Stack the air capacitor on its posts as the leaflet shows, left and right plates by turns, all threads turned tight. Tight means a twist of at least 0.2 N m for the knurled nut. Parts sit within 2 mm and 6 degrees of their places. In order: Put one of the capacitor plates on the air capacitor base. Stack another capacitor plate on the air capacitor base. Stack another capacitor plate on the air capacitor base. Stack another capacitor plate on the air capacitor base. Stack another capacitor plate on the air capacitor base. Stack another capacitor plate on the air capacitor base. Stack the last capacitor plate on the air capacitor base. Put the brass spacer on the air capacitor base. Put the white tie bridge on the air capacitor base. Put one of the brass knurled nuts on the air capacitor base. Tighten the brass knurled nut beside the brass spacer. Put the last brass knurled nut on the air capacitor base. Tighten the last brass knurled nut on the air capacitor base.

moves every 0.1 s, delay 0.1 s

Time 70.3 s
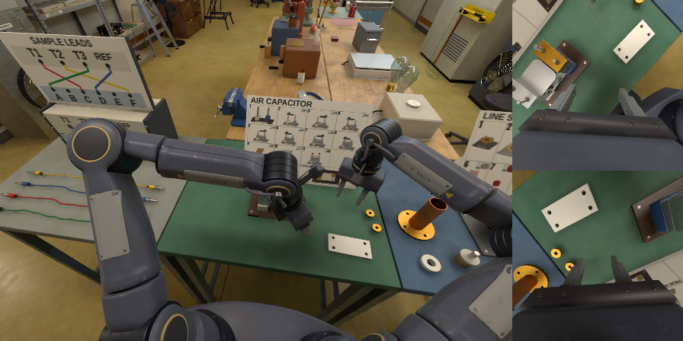C547 R574637347497600495411500545049e621587286 L531631323529595512541499409080e437565323

R542512496503464499500 L557521491501530499500
R532509497503472499500 L555521493501529499500
R519505498502482499500 L548518495500525499500
R507501498501491499500 L534512496500518498500
R501499499 L520508498500511498500
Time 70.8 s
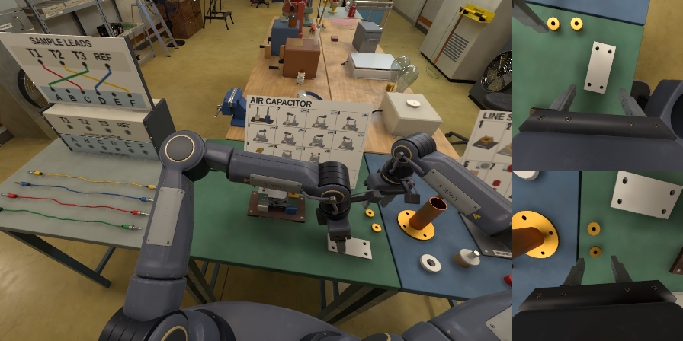C547 R593643345500600500400500491049e628593276 L560641319531595496490500401080e465582334

L508503500
hold
hold
hold
hold
hold
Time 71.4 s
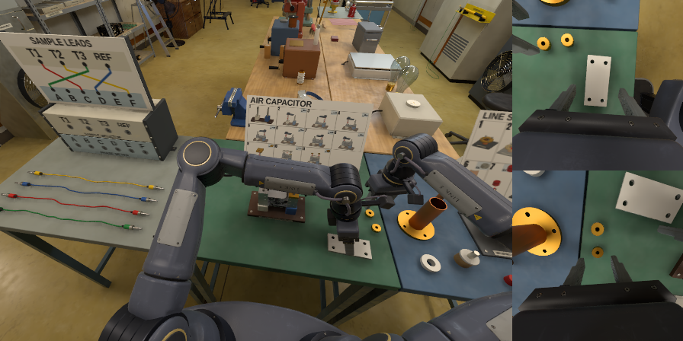C547 R594643345500600500401500488049e628593275 L566644319532594493480500402080e470585335

hold
R498499500 L498498500
hold
R498499499
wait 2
L501505498
L503511498500501500500
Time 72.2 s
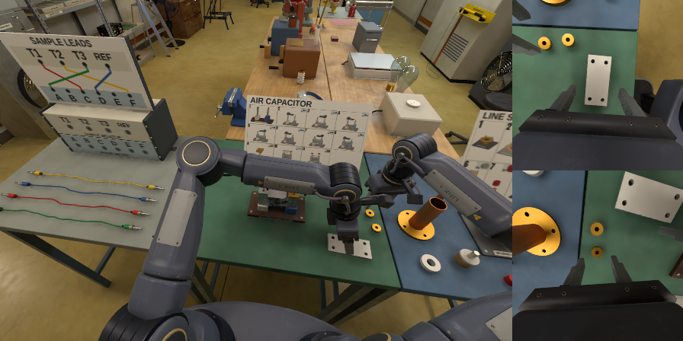C547 R594643345500600500401500488049e628593275 L566643319532594493480500402080e469585335

L505517497
L506520498
L506520498
L505515498
L503510498
